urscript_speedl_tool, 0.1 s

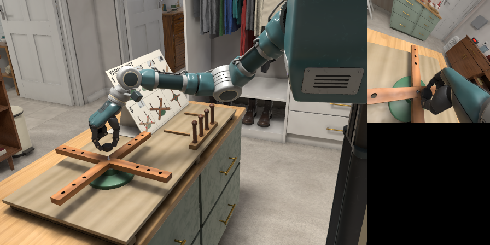R -261 471 912, 1 100 1, -87 1 -50, 17, tips 15 23 124, 15 66 125, 6 45 63, -11 43 56, -22 42 51. Base. Camera 619, -2 40 91, 100 4 0

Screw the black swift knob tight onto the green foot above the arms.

speedl(in_tool([0.017, 0.016, 0.012, 0.00, 0.00, 0.00]), a=5)
rq_move(249)
set_thumb([0.000, 0.000, 0.000])
set_index([0.000, 0.000, 0.000])
set_middle([0.000, 0.000, 0.000])
set_ring([0.000, 0.000, 0.000])
set_little([0.000, 0.000, 0.000])
set_base([0.000, 0.000, 0.00])
